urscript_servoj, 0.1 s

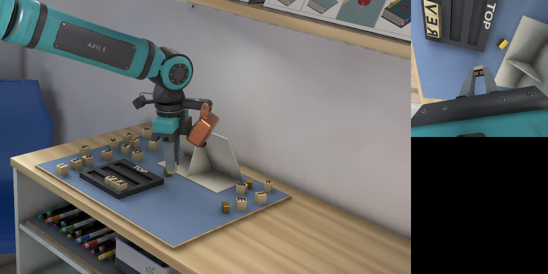R joints 16 1 109 -1 64 49, 646 -173 859, 8 -5 -100, 90 42 5, 21. Camera -392 -1174 1490, 70 61 -36, 68 -73 7
servoj([0.2803, 0.0212, 1.9070, -0.0242, 1.1221, 0.8636])
rq_move(207)

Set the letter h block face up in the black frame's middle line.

servoj([0.2614, 0.0030, 1.9258, -0.0435, 1.1325, 0.4335])
rq_move(255)
